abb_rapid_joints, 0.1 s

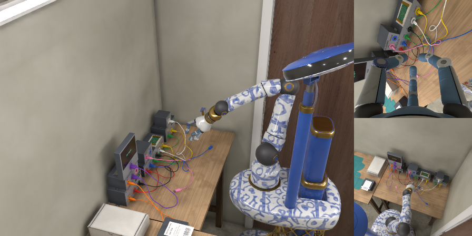R joints -52 -30 -56 137 125 -27 41, 456 -107 1065, 65 -7 -75, -75 12 -66, 27, tips 0 -22 147, 19 11 147, -18 11 147. Torso joints 506. Base. Camera 140 1453 2189, 20 -82 -54, -98 -21 -4
MoveAbsJ [-51.6,-29.6,-56.4,136.7,125.2,-26.7,41.0], vmax, fine, tool0;
g_MoveTo 27.0;
Set_thumb [0.0,-21.5,146.9];
Set_index [18.8,10.7,146.6];
Set_middle [-18.3,10.9,146.6];
Set_torso [506.4];
Set_base [0.0,0.0,0.0];

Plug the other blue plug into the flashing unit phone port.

MoveAbsJ [-37.7,-20.1,-46.6,137.0,119.8,-24.5,60.8], vmax, fine, tool0;
g_MoveTo 26.8;
Set_index [18.7,10.6,146.6];
Set_middle [-18.1,10.9,146.6];
